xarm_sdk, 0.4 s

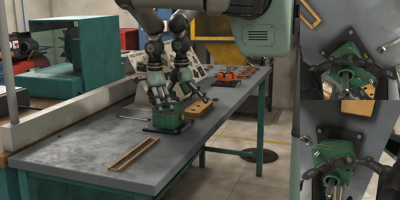R 394 -100 96, 1 0 -100, -98 -21 -1, 15, tips 0 -17 129, 23 101 130, 0 15 130, -23 101 131. L 465 0 96, 1 0 -100, 76 -65 1, 14, tips 0 17 129, 23 -100 131, 0 -15 130, -23 -102 130. Base. Camera -183 1358 511, 43 -87 -25, -90 -44 -4
right.set_servo_cartesian([394.2, -99.6, 95.9, -179.7, -0.2, -77.6])
right.set_gripper_position(101)
right.move_thumb(0.0, -17.4, 128.9)
right.move_index(23.0, 101.3, 130.2)
right.move_middle(0.0, 15.2, 130.5)
right.move_ring(-23.0, 100.6, 130.7)
left.set_servo_cartesian([465.3, 0.0, 95.9, 179.6, -0.6, 49.2])
left.set_gripper_position(98)
left.move_thumb(0.0, 17.3, 128.6)
left.move_index(23.0, -100.4, 130.8)
left.move_middle(0.0, -14.9, 130.1)
left.move_ring(-23.0, -101.8, 130.0)
base.move(0.0, 0.0, 0.0)

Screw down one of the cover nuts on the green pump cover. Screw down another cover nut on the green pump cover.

right.set_servo_cartesian([394.3, -100.0, 96.2, -180.0, -0.5, -59.7])
right.set_gripper_position(35)
right.move_thumb(0.0, -12.7, 127.9)
right.move_index(23.0, 102.6, 128.8)
right.move_middle(0.0, 9.6, 129.0)
right.move_ring(-23.0, 101.6, 129.9)
left.set_servo_cartesian([465.0, -0.4, 95.8, 179.2, -0.2, 67.0])
left.set_gripper_position(41)
left.move_thumb(0.0, 13.8, 128.6)
left.move_index(23.0, -102.5, 129.5)
left.move_middle(0.0, -10.3, 129.1)
left.move_ring(-23.0, -102.1, 129.6)
base.move(0.0, 0.1, 0.0)
